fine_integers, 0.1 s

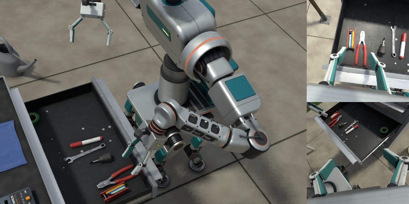R 448 -86 255, 36 58 -73, 84 -54 -1, 144. L 504 454 118, 52 1 -85, -4 -100 -4, 74. Camera 897 1176 1398, -36 -56 -75, -88 47 7
44826,-8618,25472,-23103,-12619,-9050,14382,50387,45381,11800,-30009,743,-8417,7434

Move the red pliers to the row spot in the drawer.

44791,-8624,25485,-23085,-12615,-9044,14388,50314,44009,10200,-30422,24,-7221,7430
